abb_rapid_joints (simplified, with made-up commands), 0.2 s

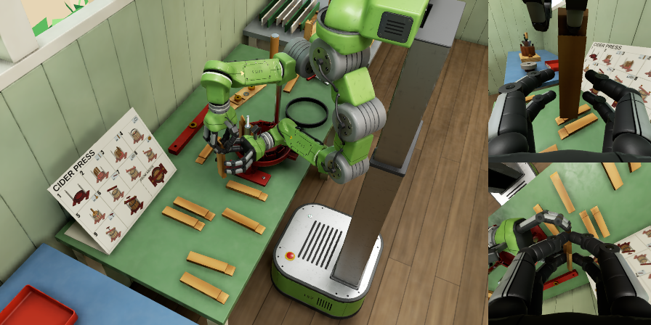R joints -63 49 24 34 129 137 132, 351 341 322, -1 0 -100, 50 87 0, 0, tips 18 -7 146, 18 6 146, -18 9 147, -18 -11 147. L joints -32 -41 29 89 54 111 -23, 359 324 236, 50 87 -1, 87 -50 0, 42, tips 18 29 146, 18 -29 147, -18 -29 146, -18 29 146. Torso joints 798. Base. Camera -126 1119 1228, 31 -61 -73, -89 -46 0
T_ROB_R: MoveAbsJ [-63.0,49.0,24.1,34.0,129.4,136.5,131.5], v10, fine, tool0;
T_ROB_R: g_MoveTo 0.0;
T_ROB_R: Set_thumb [18.4,-7.2,146.4];
T_ROB_R: Set_index [18.4,5.6,146.4];
T_ROB_R: Set_middle [-18.4,9.4,147.1];
T_ROB_R: Set_ring [-18.4,-10.9,146.8];
T_ROB_L: MoveAbsJ [-31.5,-40.9,28.7,88.7,54.3,111.5,-22.9], v10, fine, tool0;
T_ROB_L: g_MoveTo 42.0;
T_ROB_L: Set_thumb [18.4,29.0,146.5];
T_ROB_L: Set_index [18.4,-29.1,146.5];
T_ROB_L: Set_middle [-18.4,-28.7,146.2];
T_ROB_L: Set_ring [-18.4,28.5,146.5];
Set_torso [797.9];
Set_base [0.0,0.0,0.0];

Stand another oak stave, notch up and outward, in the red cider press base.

T_ROB_R: MoveAbsJ [-63.1,49.2,24.0,33.9,129.4,136.6,131.6], v10, fine, tool0;
T_ROB_R: g_MoveTo 0.2;
T_ROB_R: Set_thumb [18.4,-5.0,145.2];
T_ROB_R: Set_index [18.4,1.6,144.8];
T_ROB_R: Set_middle [-18.4,3.4,144.9];
T_ROB_R: Set_ring [-18.4,-5.4,144.9];
T_ROB_L: g_MoveTo 42.4;
T_ROB_L: Set_thumb [18.4,28.9,146.4];
T_ROB_L: Set_index [18.4,-29.5,146.5];
T_ROB_L: Set_middle [-18.4,-29.2,146.1];
T_ROB_L: Set_ring [-18.4,28.6,146.4];
